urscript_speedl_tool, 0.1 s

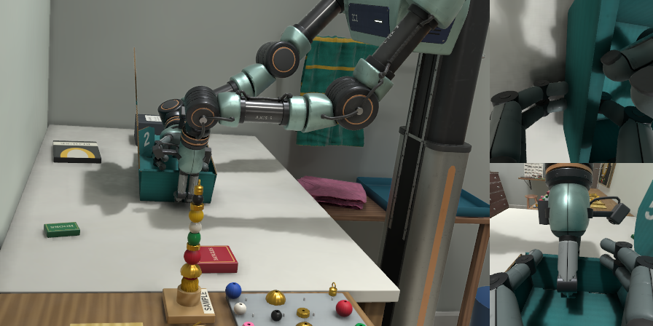R -96 379 1318, 22 25 -94, -96 -11 -25, 76, tips 0 -47 145, 12 45 147, -12 46 146. L -96 450 1313, -14 93 35, -19 -37 91, 8, tips 0 14 131, 12 -11 131, -12 -12 132. Base. Camera 1270, 3 27 96, 99 -11 0

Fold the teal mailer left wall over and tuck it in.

speedl(in_tool([0.003, -0.001, -0.001, 0.00, 0.00, 0.00]), a=5) # right
rq_move(107) # right
set_thumb([0.000, 0.000, 0.000]) # right
set_index([0.000, 0.000, 0.000]) # right
set_middle([0.000, 0.000, 0.000]) # right
speedl(in_tool([0.000, 0.000, 0.000, 0.00, 0.00, 0.00]), a=5) # left
rq_move(226) # left
set_thumb([0.000, 0.015, -0.001]) # left
set_index([0.000, -0.020, -0.001]) # left
set_middle([0.000, -0.016, -0.002]) # left
set_base([0.000, 0.000, 0.00])
